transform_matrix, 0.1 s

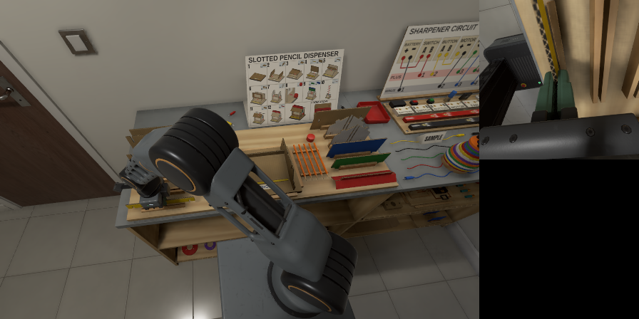R 354 377 68, 2 0 -100, 100 -1 2, 3. Base. Head -8 55. Camera 12 157 752, 57 -8 -82, -14 -99 0
matrix: 0.005 1.000 0.016 0.354 1.000 -0.005 -0.003 0.377 -0.003 0.016 -1.000 0.068; gripper: 0.003
base: 0.000 0.000 0.000
head: -0.141 0.959

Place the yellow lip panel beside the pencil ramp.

matrix: 0.006 1.000 0.011 0.354 1.000 -0.006 -0.003 0.355 -0.003 0.011 -1.000 0.096; gripper: 0.000
head: -0.142 0.959
